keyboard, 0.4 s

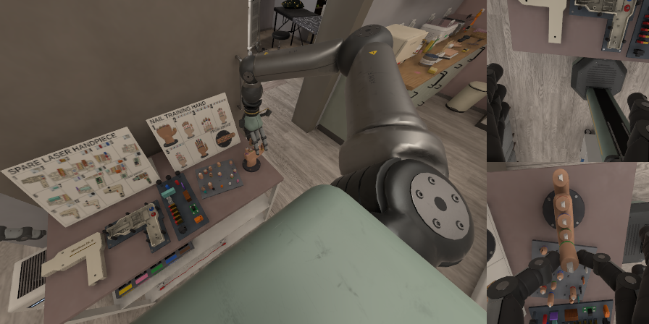R 37 540 531, 3 100 -3, 56 -4 -83, 14, tips 0 -16 145, 23 79 145, 0 16 146, -23 79 145. L -491 356 37, 0 100 0, 82 0 57, 126, tips 0 76 145, 23 -74 147, 0 -74 147, -23 -74 147. Base. Head -35 53. Camera 747, 0 80 60, 100 0 0

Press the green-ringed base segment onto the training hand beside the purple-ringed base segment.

R> a1 f20 w1 k2 l1 x14
